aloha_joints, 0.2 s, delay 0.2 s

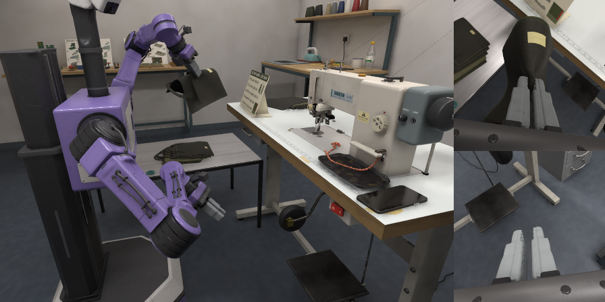R joints 45 43 89 133 -59 145 52, 392 -163 560, 68 -36 -64, -47 -88 0, 13. L joints 157 42 75 119 58 135 51, 387 184 993, 52 37 -77, 58 -81 0, 8. Torso joints 467. Base. Camera 223 -959 1127, 22 90 -38, 97 -25 -1
[2.748, 0.731, 1.306, 2.079, 1.013, 2.355, 0.881, 0.08, 0.786, 0.752, 1.555, 2.326, -1.035, 2.527, 0.905, 0.14, 0.467, 0.000, 0.000, 0.000]

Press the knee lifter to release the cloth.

[2.748, 0.731, 1.306, 2.079, 1.013, 2.356, 0.881, 0.06, 0.786, 0.752, 1.555, 2.326, -1.035, 2.527, 0.905, 0.14, 0.467, -0.018, 0.000, 0.000]
